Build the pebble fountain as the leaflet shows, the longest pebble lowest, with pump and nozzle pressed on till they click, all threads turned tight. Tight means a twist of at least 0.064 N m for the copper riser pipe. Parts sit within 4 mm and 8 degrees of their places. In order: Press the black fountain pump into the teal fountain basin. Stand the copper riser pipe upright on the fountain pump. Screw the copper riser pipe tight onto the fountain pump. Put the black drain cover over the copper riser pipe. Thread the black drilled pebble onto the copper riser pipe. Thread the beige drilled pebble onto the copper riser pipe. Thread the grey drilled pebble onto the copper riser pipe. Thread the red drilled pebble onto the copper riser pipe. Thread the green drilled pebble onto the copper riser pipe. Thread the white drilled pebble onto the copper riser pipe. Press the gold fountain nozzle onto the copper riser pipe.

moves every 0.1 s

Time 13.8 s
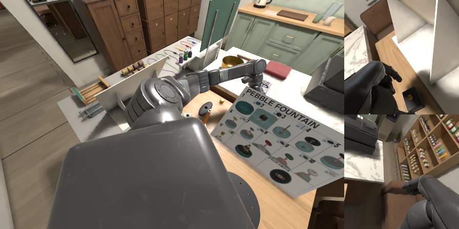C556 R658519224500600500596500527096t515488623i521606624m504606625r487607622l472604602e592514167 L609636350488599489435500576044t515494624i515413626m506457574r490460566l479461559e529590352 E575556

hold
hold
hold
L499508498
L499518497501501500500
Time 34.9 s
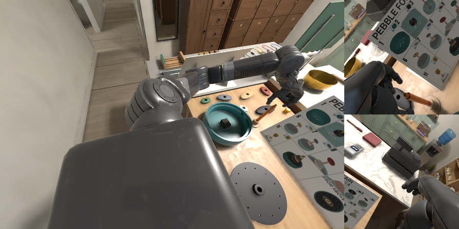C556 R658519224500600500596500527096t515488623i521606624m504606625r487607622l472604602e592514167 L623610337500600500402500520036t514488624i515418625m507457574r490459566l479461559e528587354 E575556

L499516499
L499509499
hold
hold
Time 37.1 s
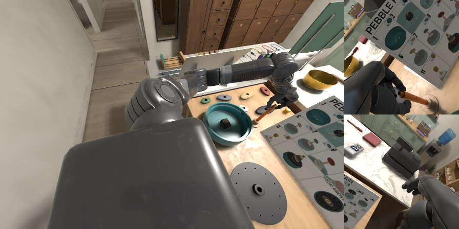C556 R658519224500600500596500527096t515488623i521606624m504606625r487607622l472604602e592514167 L623614337500600500402500520008t515472624i516441626m507457574r490459566l479461559e527589354 E575556

Lt500496500i500505500
Lt500496500i500505500
Lt500501500i500502500
Lt500496499i501506498m500500499
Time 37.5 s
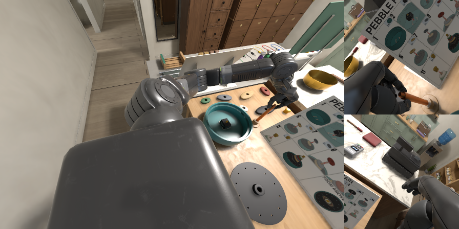C556 R658519224500600500596500527096t515488623i521606624m504606625r487607622l472604602e592514167 L624614337500600500402500520006t515472624i516444626m507457574r490459566l479461559e527589354 E575556

Lt501490498i502510496m500500497r500500497l500500498
Lt501486496i502512495l501500497
Lm500500497r500500497
Lt501486496i502512495m500500497r500500497l501499497
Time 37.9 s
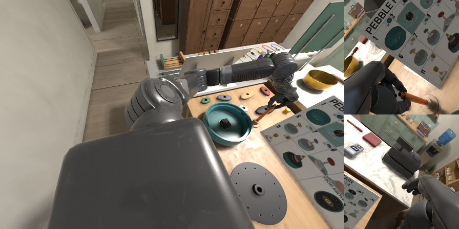C556 R658519224500600500596500527096t515488623i521606624m504606625r487607622l472604602e592514167 L623614337500600500402500520004t515470624i516445625m507456571r490460563l479461557e527589354 E575556

L499497499i502513495m500500497r500500497
L499489500m500500497r500500497l500500498
L499480500m500500497r500500497l500500498
L499474499
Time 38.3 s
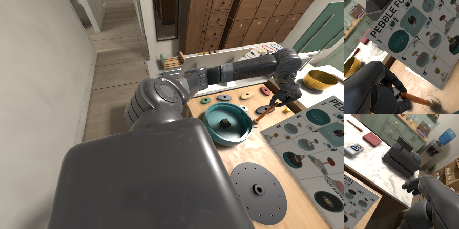C556 R658519224500600500596500527096t515488623i521606624m504606625r487607622l472604602e592514167 L623611337500600500402500520004t515470624i516445625m507456568r490460560l479460554e527588354 E575556

L497472499m500500497r500499497l500499498
L490466498
L479462498m500500497l500499498
L466463496m500499498r499499499l500499499
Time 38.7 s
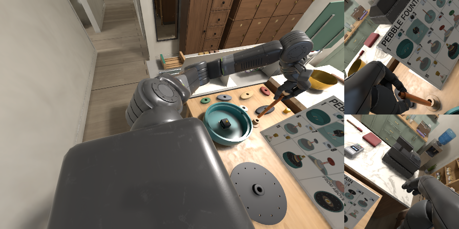C556 R658519224500600500596500527096t515488623i521606624m504606625r487607622l472604602e592514167 L618596337500600500402500520004t515470624i516445625m507456564r490459557l478459552e527583357 E575556

L457468496
L451476495
L448483495
L447492495
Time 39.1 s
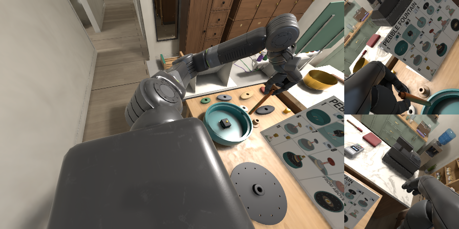C556 R658519223500600500596500527096t515488623i521606624m504606625r487607622l472604602e592514167 L599587335501600501402501520005t515470624i516445625m507455563r490458556l478459551e515580363 E575556

L446498495e449487516
L450509495
L457518495
L470523496
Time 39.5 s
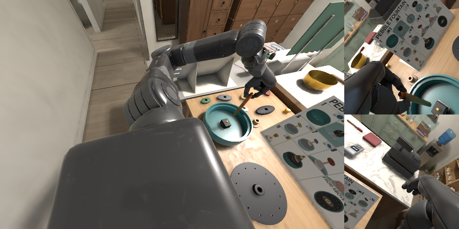C556 R658519224500600500596500527096t515488623i521606624m504606625r487607622l472604602e592514167 L580592333500600501402500520004t515470624i516445625m507455563r490458556l478459551e493574368 E575556

L484522497
L495514498
hold
hold
